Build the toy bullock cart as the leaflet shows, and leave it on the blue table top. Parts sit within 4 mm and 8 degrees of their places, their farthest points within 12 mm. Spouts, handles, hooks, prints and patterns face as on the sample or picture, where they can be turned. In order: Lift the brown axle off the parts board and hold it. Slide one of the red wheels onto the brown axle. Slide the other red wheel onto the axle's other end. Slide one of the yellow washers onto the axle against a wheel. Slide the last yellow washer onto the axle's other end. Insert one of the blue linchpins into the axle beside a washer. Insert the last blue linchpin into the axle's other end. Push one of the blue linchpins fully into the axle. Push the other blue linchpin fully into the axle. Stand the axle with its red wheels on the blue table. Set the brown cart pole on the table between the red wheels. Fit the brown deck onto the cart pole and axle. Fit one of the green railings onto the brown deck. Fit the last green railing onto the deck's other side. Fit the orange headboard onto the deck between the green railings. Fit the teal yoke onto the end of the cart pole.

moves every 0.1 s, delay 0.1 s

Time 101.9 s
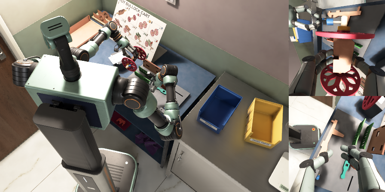C556 R516808468463590523527486595019t500482645i512517647m488518647e535774377 L487797518562570463441572537042t500544646i512485646m488486646e415745469

R510507490489516501500
R510507490489516500500
R510507490490517499500
R509507490490517499500
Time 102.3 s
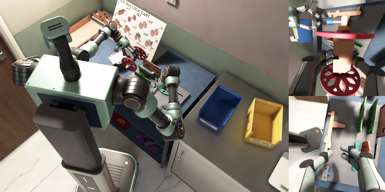C556 R521812464467593516549502587019t500482645i512517647m488518647e537773376 L487797518562570463441572537042t500544646i512485646m488486646e415745469

R509506490490517499500
R510506491490517499500
R509506491491516499500
R508506491491517499500
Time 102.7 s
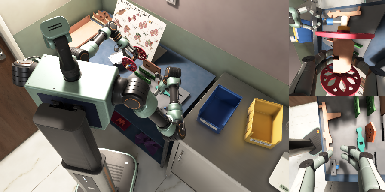C556 R526815460471595510570514570019t500482645i512517647m488518647e539772376 L487797518562570463441572537042t500544646i512485646m488486646e415745469

R508505490491517498500
R508505491491517497500
R508505491491517497500
R507505492491517497500
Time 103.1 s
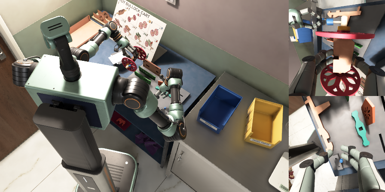C556 R530818456475597504586520548019t500482645i512517647m488518647e539772375 L487797518562570463441572537042t500544646i512485646m488486646e415745469

R508504492492517497500
R507504492492518497500
R506504492492517496500
R505504493492517496500
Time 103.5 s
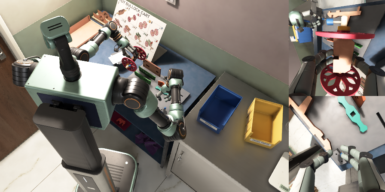C556 R534821453479598497596521521019t500482645i512517647m488518647e539772376 L487797518562570463441572537042t500544646i512485646m488486646e415745469

R505504493493517496500
R504504494493517495500
R504504494493518494500
R503503495493518494500
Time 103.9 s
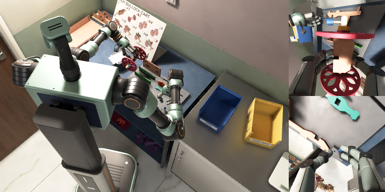C556 R536823450484598491599515493019t500482645i512517647m488518647e537773377 L487797518562570463441572537042t500544646i512485646m488486646e415745469

R502503495493517495500
R501503496494516495500
R500504497495516494500
R499505497496511496500
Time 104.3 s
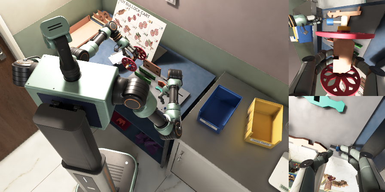C556 R538825448488598484594506467019t500482645i512517647m488518647e534775379 L487797518562570463441572537042t500544646i512485646m488486646e415745469

R499505498498506497500
R499503498499503499500
hold
R499499499
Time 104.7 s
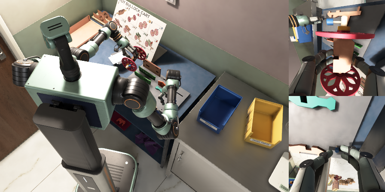C556 R538827448491598481590500456019t500482645i512517647m488518647e531777380 L487797518562570463441572537042t500544646i512485646m488486646e415745469

hold
hold
R499504499500500499500
R498509498
R497511497
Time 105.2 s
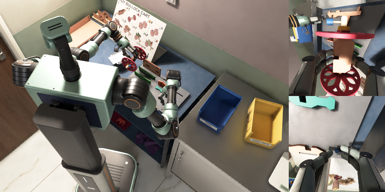C556 R538828448491598481590500456019t500482645i512517647m488518647e531777380 L487797518562570463441572537042t500544646i512485646m488486646e415745469

R498510497
R499506497
hold
R499499499
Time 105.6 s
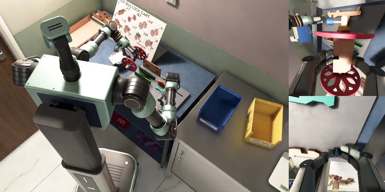C556 R538833447491598481590500455019t500482645i512517647m488518647e529778379 L487797518562570463441572537042t500544646i512485646m488486646e415745469

Rm500500499
Rt500503500i500496500m500495499
Rt500504500i500495500
Rt500504500i500495500
Rt500504500i500495500m500496500
Rt500504500i500495500m500496500
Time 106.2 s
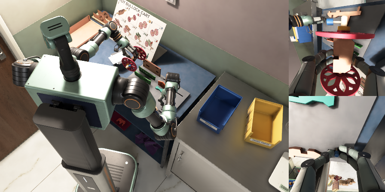C556 R538833447491598481590500456011t500485645i512513647m488514646e529778379 L487797518562570463441572537042t500544646i512485646m488486646e415745469

Rt500504501i500495500
Rt500499500i500495500m500501500
Rt500501500i500499500m500499500
Rt500504498i500498499m500497499
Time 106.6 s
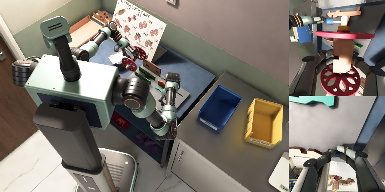C556 R538833447491598481590500456005t500488646i512508647m488512647e529778379 L487797518562570463441572537042t500544646i512485646m488486646e415745469

Rt500508497i500496498m500494498
R499498499i500496498
R499492499m500492497
R499485499i500498499
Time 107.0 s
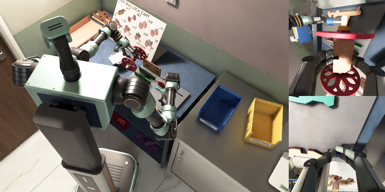C556 R538832447491598481590500455001t500490645i512504645m488513646e529778379 L487797518562570463441572537042t500544646i512485646m488486646e415745469

R499481499
R498482499
R498489499
R499496499
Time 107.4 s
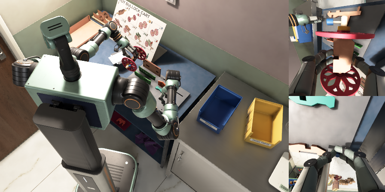C556 R537826447491598481590500456000t500490645i512503644m488512646e532776379 L487797518562570463441572537042t500544646i512485646m488486646e415745469

hold
hold
Ri500503500
hold
hold
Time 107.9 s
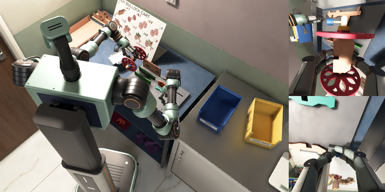C556 R537825447491598481590500455000t500490645i512503644m488512646e532776379 L487797518562570463441572537042t500544646i512485646m488486646e415745469

Ri500503500
hold
Ri500503500
Ri500503500
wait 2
Ri500504501
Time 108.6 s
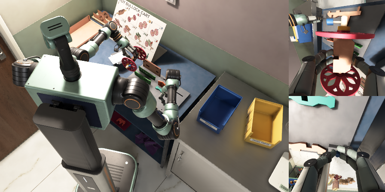C556 R537825447491598481590500455003t500490645i512509644m488512646e532776379 L487797518562570463441572537042t500544646i512485646m488486646e415745469

Ri500504501
Ri500504501
Ri500504501
Ri500504500
Ri500504500
